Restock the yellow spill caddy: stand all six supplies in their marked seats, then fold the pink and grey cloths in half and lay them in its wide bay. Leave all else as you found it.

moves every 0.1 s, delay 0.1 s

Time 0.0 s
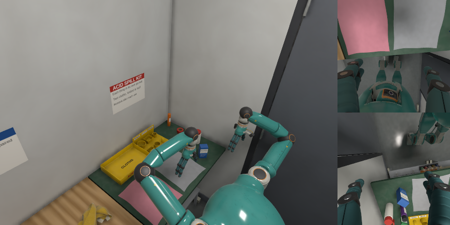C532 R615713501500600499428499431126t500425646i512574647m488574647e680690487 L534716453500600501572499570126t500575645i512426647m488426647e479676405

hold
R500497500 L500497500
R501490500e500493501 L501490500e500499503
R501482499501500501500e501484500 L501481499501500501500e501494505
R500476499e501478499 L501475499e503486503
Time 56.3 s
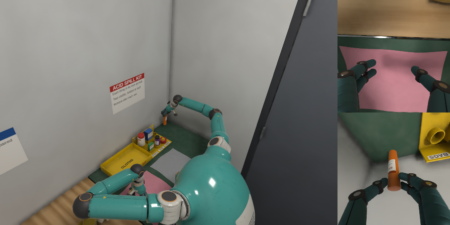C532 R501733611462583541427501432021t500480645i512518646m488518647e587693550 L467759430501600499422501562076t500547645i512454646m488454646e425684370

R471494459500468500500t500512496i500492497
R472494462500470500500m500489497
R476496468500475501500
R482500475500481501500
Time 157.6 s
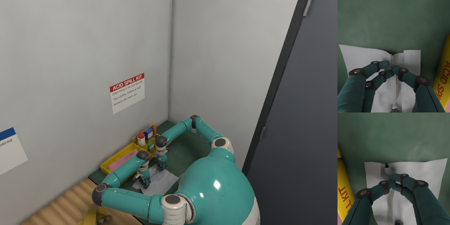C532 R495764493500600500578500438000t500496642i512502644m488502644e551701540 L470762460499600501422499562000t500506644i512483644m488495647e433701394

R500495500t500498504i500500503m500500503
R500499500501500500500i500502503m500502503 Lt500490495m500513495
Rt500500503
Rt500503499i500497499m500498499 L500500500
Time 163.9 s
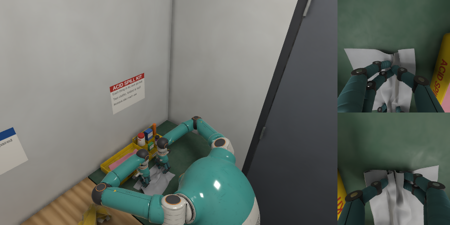C532 R497770496500600501578501438028t500481642i512527645m488525645e555704541 L470760460499600501422499562000t500504645i512486644m488495648e433700394

Rt500499502i500497501m500499501
hold
Rt500498502
Rt500498501
Rt500498501i500498501m500501501 L503502500
L510505499
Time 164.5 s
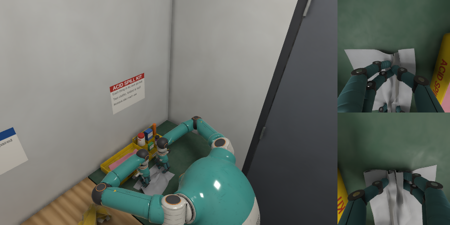C532 R496770496499600501578501438027t500481644i512526646m488524646e554704541 L470760460499600501422499562000t500504645i512486644m488495648e433699394

R500502501t500498501 L515507499
L515507499
L510505499
L504502499
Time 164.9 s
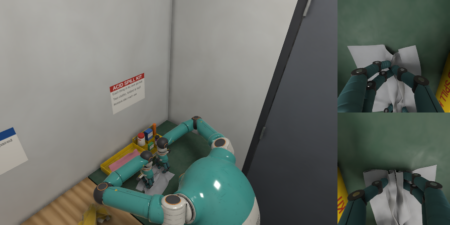C532 R496770496499600501578501438029t500479645i512526646m488524646e554704541 L476763459499600501422499562000t500504645i512486644m488495648e433701396

L501501500
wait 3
Rt500498500i500499500m500501500
R501503500t500494500i500501500m500503500
R502503499t500490500i500504500m500507500
R503502499t500488500i500507500m500509500
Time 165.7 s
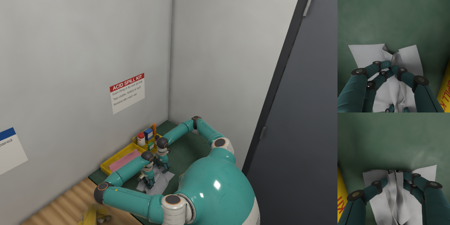C532 R496770496499600501578501438031t500478645i512526646m488524646e554704541 L476763459499600501422499562000t500504645i512486644m488495648e434702397

R503502498t500490501i500508501m500509501
R503502498t500490500i500511501m500510501
R503502497t500491500i500512501m500512501
R504502497t500492500i500513501m500512501
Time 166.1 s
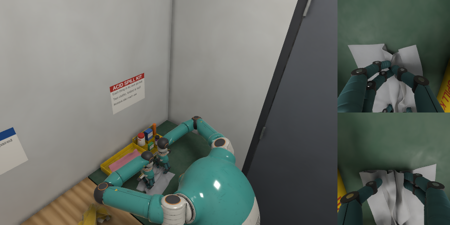C532 R497770496499600501578502438047t500465645i512530646m488530646e555704541 L476763459499600501422499562000t500504645i512486644m488495648e434702397

Rt500496500i500514501m500514500
R504503498t500500501i500513501m500512500
R504503497t500499500i500513500m500513500
R504503497i500513500
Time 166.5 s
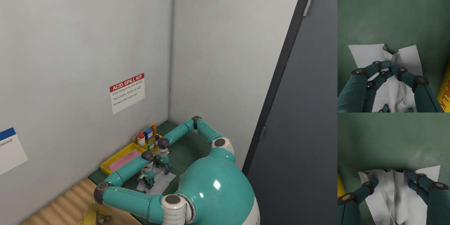C532 R498770495499600501578502438063t500458645i512537646m488541646e555704541 L476763459499600501422499562000t500504645i512486644m488495648e434702397

R504503497t500497500i500515500m500508500
R505503497i500513500
R505503497t500497500i500513500m500508500
R504504497m500506500
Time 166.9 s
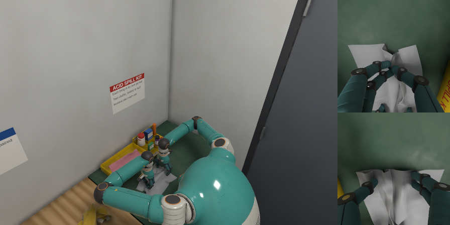C532 R498770494499600501578501438073t500456646i512545646m488547646e555704541 L476763459499600501422499562000t500504645i512486644m488495648e434702397

R504504497t500496500i500512500m500507500
R505503497m500506500
R505503497t500496500i500513500m500507500
R505503497
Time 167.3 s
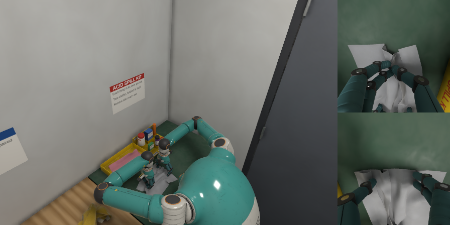C532 R499770494499600501578501438081t500453646i512549646m488552646e555704542 L476763459499600501422499562000t500504645i512486644m488495648e434702397

R504504497t500496500i500513499m500503500
R504504497m500498500
R505503497t500496500i500515498
R505503497500500500500
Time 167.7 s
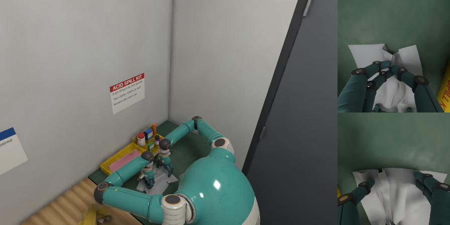C532 R500770493499600501578501438088t500449646i512552647m488556646e555704542 L476763459499600501422499562000t500504645i512486644m488495648e434702397

R504503497t500496500i500514498m500501500
R503503497t500497500i500507499
R503503498t500495500i500496501m500506501
R503503497i500491502m500508501
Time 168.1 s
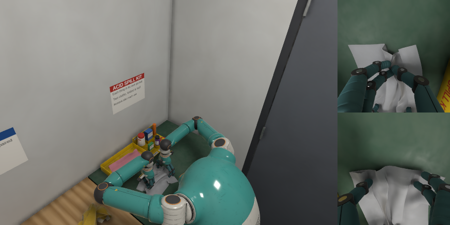C532 R501770492500600501578501438097t500445646i512567645m488551646e556705542 L476763459499600501422499562000t500504645i512486644m488495648e434702397

R504503497t500494499i500494501m500512500
R504504497t500497500i500497501m500514500
R504504497t500497500i500501500m500518498
R505503496m500520497
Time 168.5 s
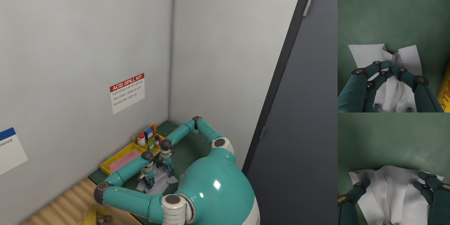C532 R502770492499600501578501438099t500439645i512560646m488551647e556705542 L476763459499600501422499562000t500504645i512486644m488495648e434702397

R505503496t500497500i500503500m500522496
R504502497t500498500m500516496
R503503498t500497500i500506500m500506499
R503503498i500508500m500497501
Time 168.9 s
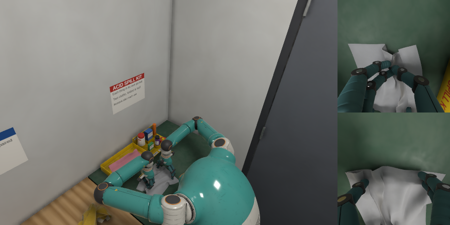C532 R503770491500600501578501438112t500436645i512559647m488572645e556705542 L476763459499600501422499562000t500504645i512486644m488495648e434702397

R504503497t500497500i500511499m500494502
Ri500513498m500494502
R504503497t500496500i500516497m500499501
R504503497i500515497m500500501
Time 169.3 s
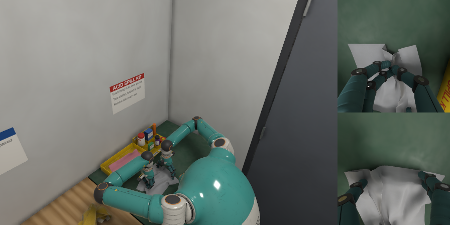C532 R504770490500600501578500438116t500433645i512562648m488569646e556705542 L476763459499600501422499562000t500504645i512486644m488495648e434702397

R503502497t500496500i500512497m500503500
R503502498m500503500
Ri500498501m500505500
R502502498500500500500i500493502
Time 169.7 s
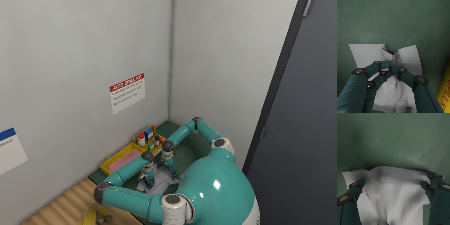C532 R505770489500600501578501438126t500428645i512579644m488567647e556705542 L476763459499600501422499562000t500504645i512486644m488495648e434702397

Rm500507499
Ri500496501
Rt500501501m500507498
R501502499m500505498
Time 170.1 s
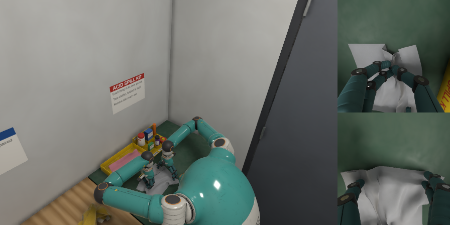C532 R505770489500600500578500438126t500427645i512572646m488570648e556705542 L476763459499600501422499562000t500504645i512486644m488495648e434702397

R501498499500500500500t500502501i500499501
R502494498i500498501m500504498
R502492498501499501500t500507500i500492500m500495499
R500493499t500511500i500488500m500487501
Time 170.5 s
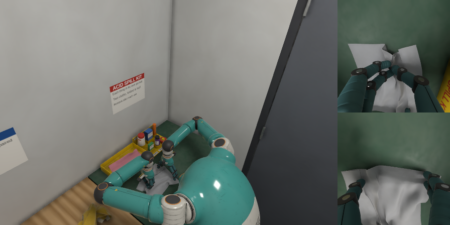C532 R505769488500600500578500438126t500428646i512571647m488574646e556705542 L476763459499600501422499562000t500504645i512486644m488495648e434702397

R498494501t500510500i500489500m500486501
R498495502t500508500i500489500m500487501
R498495502t500505500i500489500m500488500 L500500500
R498495502t500505500i500489500m500489500
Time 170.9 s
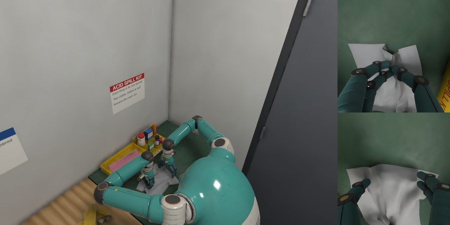C532 R505766489499600501579501438099t500441646i512556647m488557647e556703542 L476763459499600501422499562000t500504645i512486644m488495648e434702397

R497495502t500506500i500489500m500489500
R497497502t500507499i500488500m500489500
R497499502t500508499i500488500m500489500
R498500502t500509500i500490500m500489500
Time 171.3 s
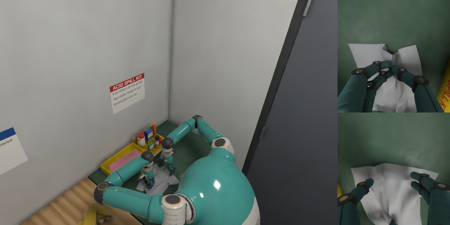C532 R504764490499600501579501438078t500448646i512542647m488544647e556702542 L476763459499600501422499562000t500504645i512486644m488495648e434702397

R498500501t500509500i500495500m500495500
R498501501t500509500i500496500m500495500
R498501502t500509500i500498500m500496500
R498500502t500501500i500497500m500497500
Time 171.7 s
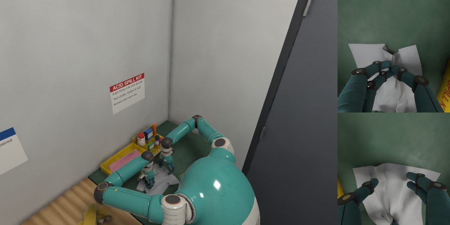C532 R503765490499600501579501438059t500459646i512535647m488536647e555702542 L476763459499600501422499562000t500504645i512486644m488495648e434702397

R497500502t500506499i500494499m500493499
R497500502t500501500i500499500m500499500
R498500501t500506499i500497499m500496499
R498500501t500502500i500503500m500502500
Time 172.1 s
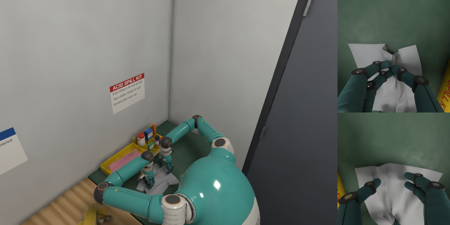C532 R502765491499600501579501438051t500463645i512531647m488531647e555702542 L476763459499600501422499562000t500504645i512486644m488495648e434702397

R498500502
R497500502
hold
R499501501
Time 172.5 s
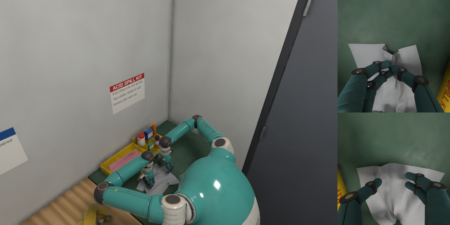C532 R501764492499600501579501438050t500465645i512533646m488533646e555702542 L476763459499600501422499562000t500504645i512486644m488495648e434702397

R500503500
R500506500
R500507500
R500507500
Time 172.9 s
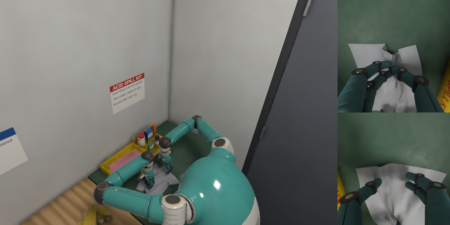C532 R500766492499600501579501438051t500465645i512533646m488533646e555703542 L476763459499600501422499562000t500504645i512486644m488495648e434702397

R500507500
R500507500
R500505500
hold
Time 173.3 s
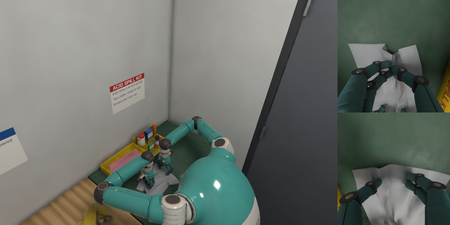C532 R501769492499600501579501438051t500465645i512533646m488533646e555704541 L476763459499600501422499562000t500504645i512486644m488495648e434702397

hold
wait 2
R500502500
R500503500
R500503500
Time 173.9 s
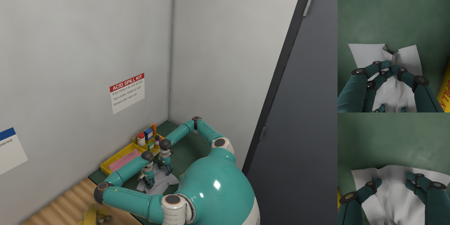C532 R501770492499600501579501438051t500465645i512533646m488533646e555705541 L476763459499600501422499562000t500504645i512486644m488495648e434702397

R500503500
Rm500501500
hold
hold
Ri500501501
Rm500502501
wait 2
Ri500501501
R500502500500501500500
R499502500t500501500i500499500m500499500
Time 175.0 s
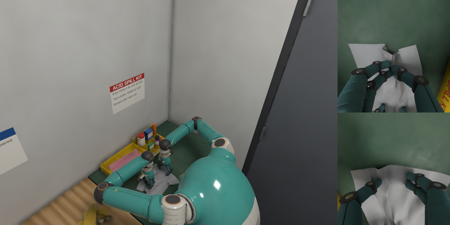C532 R500770492500600501579501439051t500465645i512533646m488533646e555705541 L476763459499600501422499562000t500504645i512486644m488495648e434702397

R499503501500500500500t500506499i500496499m500495499
R498502501t500511498i500492499m500492499
R497502502t500513497i500489498m500489498
R497502502t500511498i500489499m500489499
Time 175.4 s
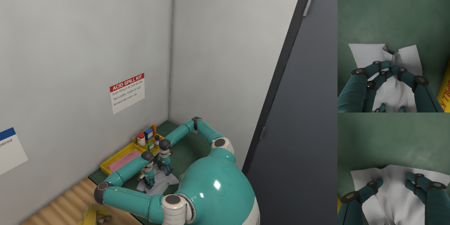C532 R500770492501600500579500438044t500471644i512532646m488531646e555705541 L477763459499600501422499562000t500504645i512486644m488495648e434702397

R497502502t500508499i500490499m500491499
R497502502t500506499i500491499m500492499
R497502503t500503500
R497502503t500501501i500493500
